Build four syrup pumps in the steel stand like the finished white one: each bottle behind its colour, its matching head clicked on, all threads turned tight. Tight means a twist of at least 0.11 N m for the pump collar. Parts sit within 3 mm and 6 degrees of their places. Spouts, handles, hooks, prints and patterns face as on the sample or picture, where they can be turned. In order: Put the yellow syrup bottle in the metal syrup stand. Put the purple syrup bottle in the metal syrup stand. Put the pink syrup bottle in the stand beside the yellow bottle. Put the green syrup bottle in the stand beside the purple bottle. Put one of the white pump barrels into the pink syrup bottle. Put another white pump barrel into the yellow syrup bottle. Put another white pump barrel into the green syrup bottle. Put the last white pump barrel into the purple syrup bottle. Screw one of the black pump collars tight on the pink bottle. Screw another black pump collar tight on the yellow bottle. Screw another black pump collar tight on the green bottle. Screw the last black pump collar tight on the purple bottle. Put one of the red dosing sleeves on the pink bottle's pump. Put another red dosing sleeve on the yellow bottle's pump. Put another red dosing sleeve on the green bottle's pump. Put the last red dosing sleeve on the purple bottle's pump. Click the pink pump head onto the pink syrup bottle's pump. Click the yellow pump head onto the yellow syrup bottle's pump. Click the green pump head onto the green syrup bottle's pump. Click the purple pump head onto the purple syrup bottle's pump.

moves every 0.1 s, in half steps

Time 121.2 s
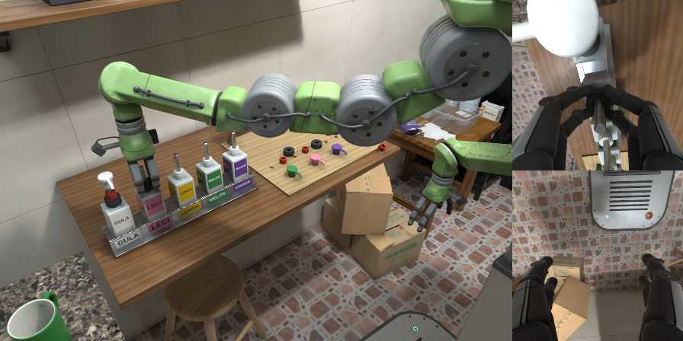C536 R643720483500600500416500446126t518426647i518574647m482574647r482426647e683622428 L435636426500600500465500594011t520514644i518486644m482490644r482512644e511579410

L504498499500610500500
L504496499500610500500
L504496499500604500500
L504496499500584500500
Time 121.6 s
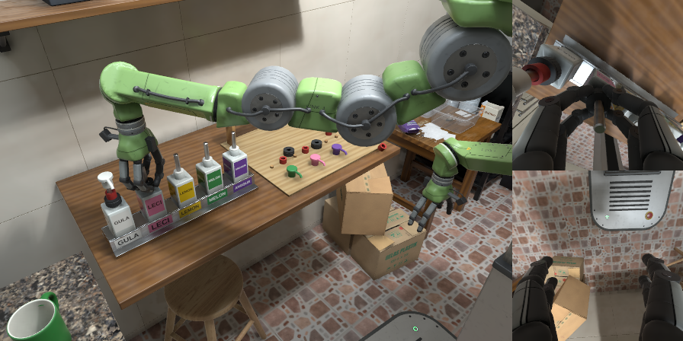C536 R643720483500600500416500446126t518426647i518574647m482574647r482426647e683622428 L435636426500600499542501591011t520514644i518486644m482490644r482512644e511575410

L504498499500558500500t498484492i501527486m501520490r501476487
L504498499502530500500i501527486m501520490r501476487
Li501527486m501520490r501476487
L504496497500502500500i501527486m501520490r501476487
